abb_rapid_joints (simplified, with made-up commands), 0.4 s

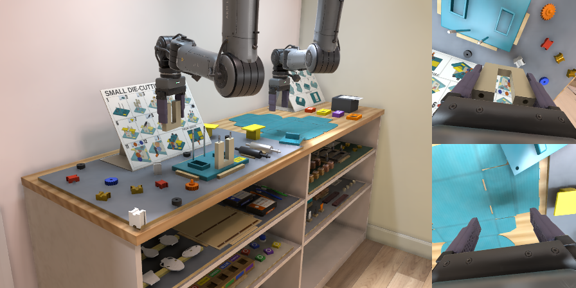R joints 1 0 42 90 -16 -91 -25, 349 -489 962, 0 0 -100, 0 100 0, 94. L joints -7 4 -20 109 2 -101 28, 367 138 1027, 0 1 -100, -18 98 0, 80. Torso joints 773. Base. Camera -498 977 1307, 60 -74 -30, -77 -63 0
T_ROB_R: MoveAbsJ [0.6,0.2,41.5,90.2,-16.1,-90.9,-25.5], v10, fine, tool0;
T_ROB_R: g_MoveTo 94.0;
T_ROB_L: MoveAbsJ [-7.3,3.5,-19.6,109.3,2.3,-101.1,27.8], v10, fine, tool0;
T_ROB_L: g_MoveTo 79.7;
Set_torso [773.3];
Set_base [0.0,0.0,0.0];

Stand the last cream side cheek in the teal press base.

T_ROB_L: MoveAbsJ [-5.3,3.7,-32.2,107.5,0.8,-101.2,33.1], v300, fine, tool0;
T_ROB_L: g_MoveTo 70.1;
Set_base [0.0,0.1,0.0];
